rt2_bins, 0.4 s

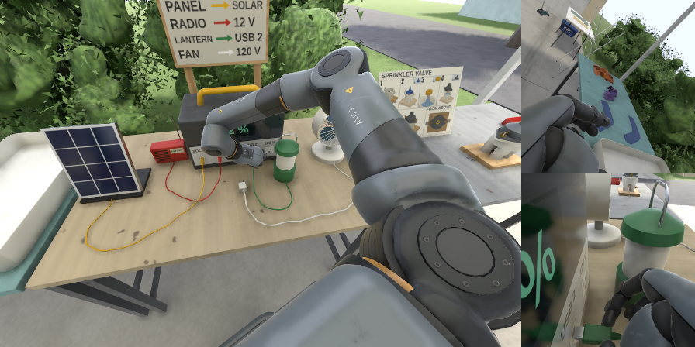R 590 -303 53, 46 -26 -85, -60 -80 -8, 6, tips 17 29 108, 25 58 110, 6 45 64, -14 43 56. L 268 518 419, 90 -36 -25, -34 -93 15, 96, tips 17 13 122, 29 -106 123, 6 -107 125, -18 -107 121. Base. Head -32 46. Camera 118 -42 539, 59 -36 -72, -53 -85 0

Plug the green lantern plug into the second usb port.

0 131 127 128 128 128 129 255 128 128 128 128 128 128 128 128 128 128 128 128 128 128 128 128 128 128 0 128 128 128 128 128 128 128 128 128 128 128 128 128 128 128 128 128
